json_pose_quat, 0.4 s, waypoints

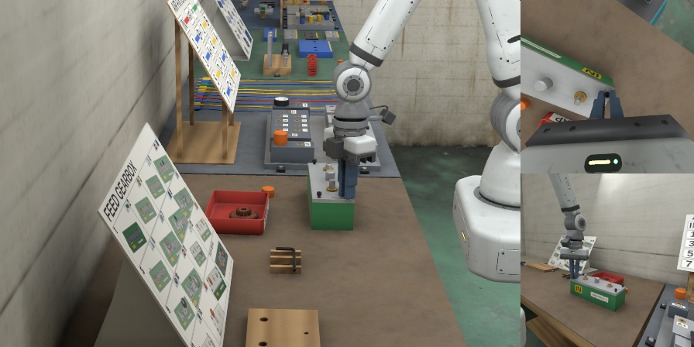R 395 34 81, 0 1 -100, -60 80 1, 9. Base. Camera 408 1660 672, 9 -94 -33, -99 -10 1
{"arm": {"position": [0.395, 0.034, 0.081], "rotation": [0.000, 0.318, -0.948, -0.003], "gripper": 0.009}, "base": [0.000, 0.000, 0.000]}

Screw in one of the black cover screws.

{"arm": {"position": [0.396, 0.033, 0.081], "rotation": [0.001, 0.165, -0.986, 0.001], "gripper": 0.000}}
